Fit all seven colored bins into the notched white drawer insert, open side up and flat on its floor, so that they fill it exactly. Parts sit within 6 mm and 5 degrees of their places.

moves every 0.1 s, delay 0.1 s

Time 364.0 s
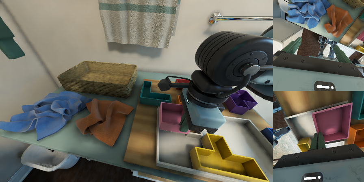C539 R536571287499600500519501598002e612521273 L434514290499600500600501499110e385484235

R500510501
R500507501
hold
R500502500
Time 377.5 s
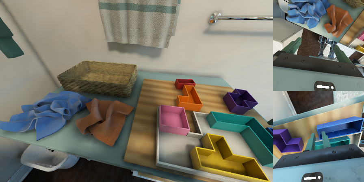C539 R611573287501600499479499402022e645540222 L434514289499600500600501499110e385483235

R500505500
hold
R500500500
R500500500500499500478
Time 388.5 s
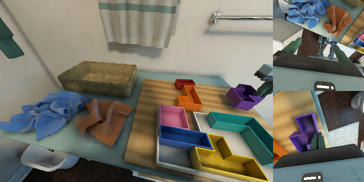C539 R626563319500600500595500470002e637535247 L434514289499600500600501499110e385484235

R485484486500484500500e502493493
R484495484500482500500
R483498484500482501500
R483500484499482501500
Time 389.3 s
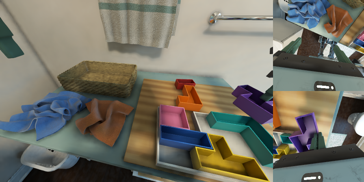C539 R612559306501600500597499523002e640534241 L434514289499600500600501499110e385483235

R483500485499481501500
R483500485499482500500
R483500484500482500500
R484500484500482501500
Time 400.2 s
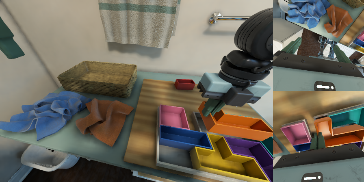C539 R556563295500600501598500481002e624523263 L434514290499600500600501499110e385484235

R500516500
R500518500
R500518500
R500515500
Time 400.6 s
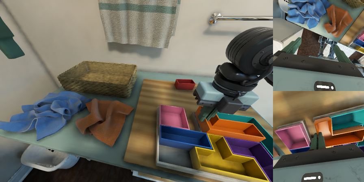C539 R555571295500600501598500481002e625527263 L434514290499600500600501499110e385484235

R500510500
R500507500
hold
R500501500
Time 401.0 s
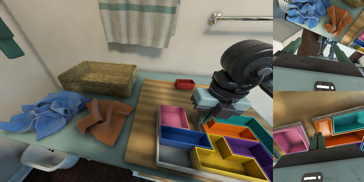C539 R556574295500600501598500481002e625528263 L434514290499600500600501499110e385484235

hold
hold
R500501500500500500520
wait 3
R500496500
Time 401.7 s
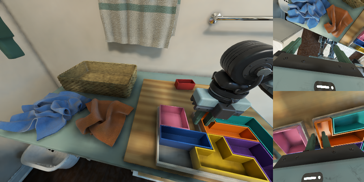C539 R556575295500600501598500481022e625529263 L434514290499600500600501499110e385484235

R500489500
R500479506e497488500
R500470516500499500500
R501473529500498500500
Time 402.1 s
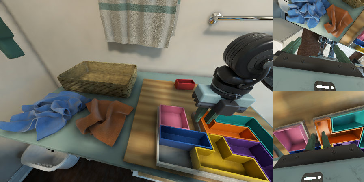C539 R556568297500600501598500481022e624525264 L434514290499600500600501499110e385484235

R501485542500497500500
R501495550500497500500
R501500552500497500500e478500520
R501501553500497500500e475497520
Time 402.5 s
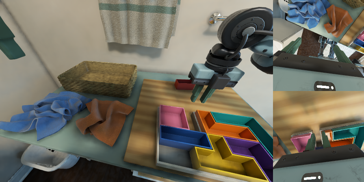C539 R556562316500600500599500485022e616524272 L434515290499600500600501499110e385484235

R500501552500497500500
R501501553501497500500
R501502552501496500500
R501503550501497500500
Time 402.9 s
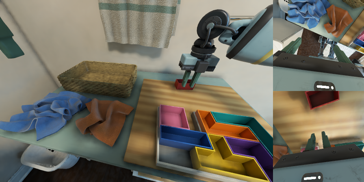C539 R557562338499600499599500490022e602523281 L434514289499600500600501499110e385483235

R500505547501497500500
R500507536
R501508523501499500500
R501507511501499500500
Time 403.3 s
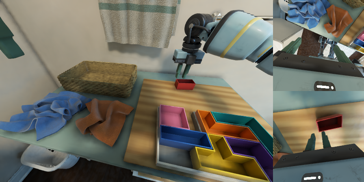C539 R557565356499600499600501493022e589525287 L434514289499600500600501499110e385483235

hold
hold
hold
hold
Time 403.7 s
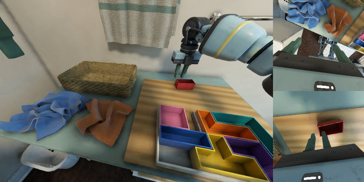C539 R557566357499600500600501494022e588525288 L434514289499600500600501499110e385483235

hold
R500505500
R500510500
R501517500
R500520500
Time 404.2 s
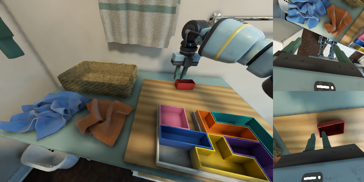C539 R557570357499600500600501494022e589527288 L434514289499600500600501499110e385484235

R500517500
R500511500
R500505500
hold
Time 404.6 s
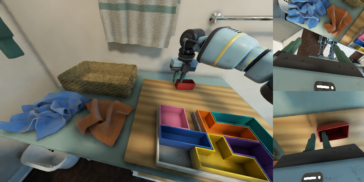C539 R557576357499600500600501494022e590530288 L434514289499600500600501499110e385484235

hold
R500500500500500500478
hold
hold
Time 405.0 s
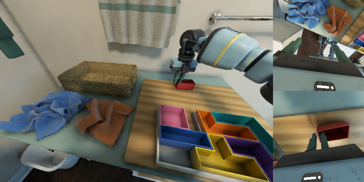C539 R557576357499600500600501494003e590530288 L434514289499600500600501499110e385484235

hold
R500496500
R500488500
R498477497
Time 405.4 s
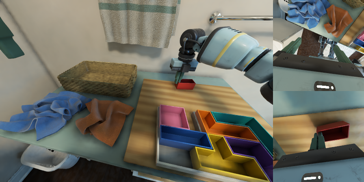C539 R557574357499600500600501494002e590529288 L434514289499600500600501499110e385483235

R496465493
R491464482500501500500
R484475467500502500500
R480488457500502500500e525491487
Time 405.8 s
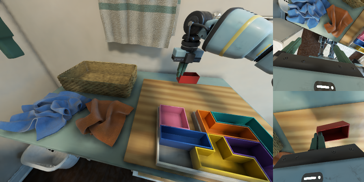C539 R553560349499600501600501493002e593523285 L434514290499600500600501499110e385484235

R479496454500502500500e523492487
R478499453499502500500
R477501452499502500500
R477501452499502500500
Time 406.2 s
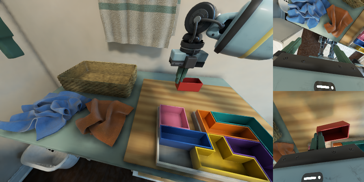C539 R543559329500600501599501490002e602520280 L434514289499600500600501499110e385483235

R477501453499502500500
R477501453499502500500
R477500453499502500500
R477500453499502500500
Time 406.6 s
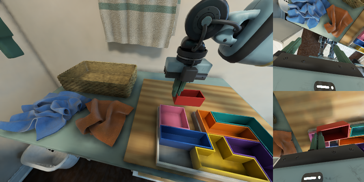C539 R533559309500600501599500487002e603518278 L434514289499600500600501499110e385483235

R477500453499502500500e495489499
R477501453499503500500e492488500
R477501453e488487501
R478501455499502500500
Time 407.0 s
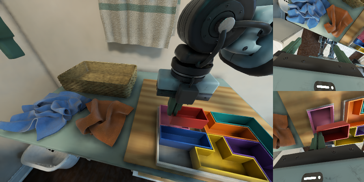C539 R523559288500600501599500484002e600513279 L434514290499600500600501499110e385484235

R480502459500502501500
R484504468
R490506481499501500500
R495506491
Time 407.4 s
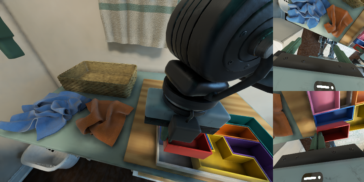C539 R517560275499600501598501481002e594510280 L434514290499600500600501499110e385484235

hold
hold
R500499500
hold
hold
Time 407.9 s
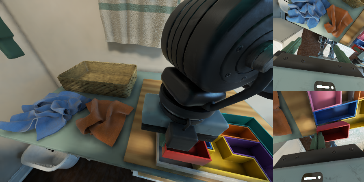C539 R516561274499600500598501481002e593510280 L434514290499600500600501499110e385484235

hold
R499502501
R498504501501500501500
R499508500
R500512500
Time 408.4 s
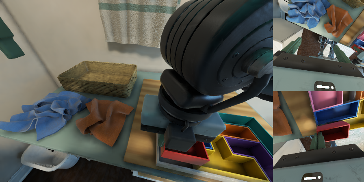C539 R516563274498600501598502481002e593511280 L434514290499600500600501499110e385484235

R500516500
R500519500
R500518500
R500515501
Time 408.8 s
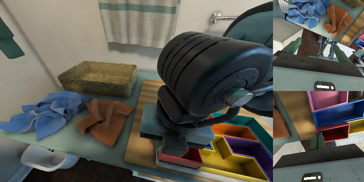C539 R516570274498600501598502481002e593515282 L434514290499600500600501499110e385484235

R500510500
R500507500
hold
hold
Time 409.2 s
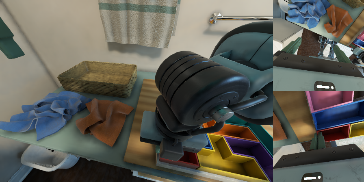C539 R516574274499600501598501481002e593517283 L434514290499600500600501499110e385484235

hold
R500500500500500500520
hold
hold
hold
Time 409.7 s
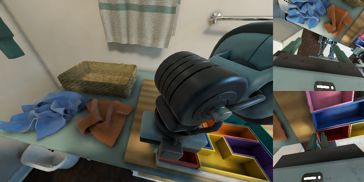C539 R516574274499600501598501481022e593517283 L434514290499600500600501499110e385484235

R500496500
R500490500
R503479501e504488493
R510468503e511484488
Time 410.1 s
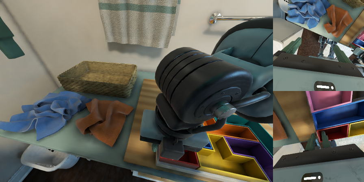C539 R516571274499600500598501481022e594514281 L434514290499600500600501499110e385484235

R521465505
R533470509
R542478511
R545482512499500499500
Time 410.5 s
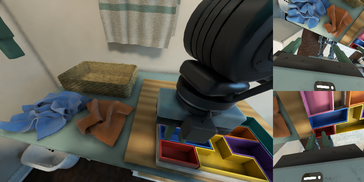C539 R527557277498600501598502481022e607512274 L434514290499600500600501499110e385484235

R545483512
R545484512
R543485512e528507476
R540486511e523506478
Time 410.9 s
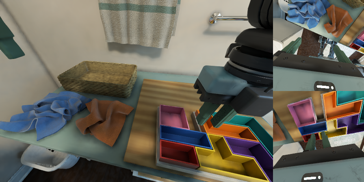C539 R547550282499600500598501481022e621516263 L434514290499600500600501499110e385484235

R531489508e516506484
R520493505500499499500e509503490
R510496503
hold
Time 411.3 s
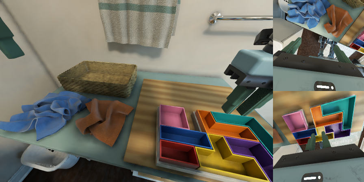C539 R559545285500600500598500482022e626518258 L434514289499600500600501499110e385483235

hold
R500500501
hold
hold
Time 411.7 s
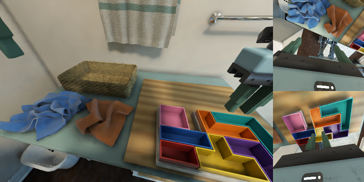C539 R559545286500600500598500482022e626518258 L434514289499600500600501499110e385483235

hold
hold
hold
hold
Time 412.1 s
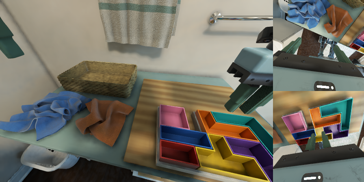C539 R559545286500600500598500482022e626518258 L434514289499600500600501499110e385483235

hold
hold
hold
hold
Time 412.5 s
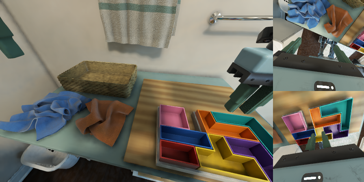C539 R559545286500600500598500482022e626518258 L434514289499600500600501499110e385483235

done
